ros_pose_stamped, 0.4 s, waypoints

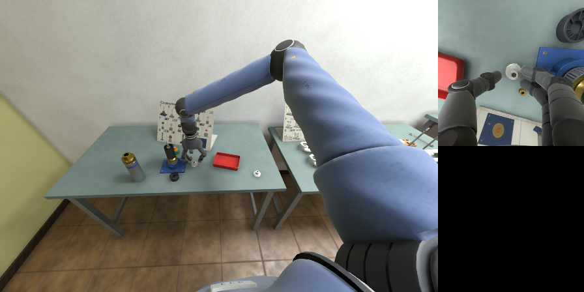R 776 -55 45, 0 0 -100, 24 97 0, 37, tips 0 -30 176, 15 29 178, -15 30 178. Base. Head -16 41. Camera 139 -27 706, 72 -21 -66, -28 -96 0
pose: {position: {x: 0.7759, y: -0.0545, z: 0.0455}, orientation: {x: -0.122, y: -0.993, z: 0.001, w: 0.002}}
gripper: {position: 0.0373}
thumb: {thumb_x: 0.0000, thumb_y: -0.0304, thumb_z: 0.1764}
index: {index_x: 0.0152, index_y: 0.0288, index_z: 0.1776}
middle: {middle_x: -0.0152, middle_y: 0.0299, middle_z: 0.1781}
base: {forward: 0.0000, left: 0.0000, turn_left: 0.000}
head: {pan: -0.281, tilt: 0.716}

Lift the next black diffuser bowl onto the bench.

pose: {position: {x: 0.7849, y: -0.0142, z: 0.2005}, orientation: {x: -0.121, y: -0.993, z: 0.001, w: 0.002}}
gripper: {position: 0.0589}
thumb: {thumb_x: 0.0000, thumb_y: -0.0412, thumb_z: 0.1763}
index: {index_x: 0.0152, index_y: 0.0410, index_z: 0.1777}
middle: {middle_x: -0.0152, middle_y: 0.0398, middle_z: 0.1780}
head: {pan: -0.278, tilt: 0.717}
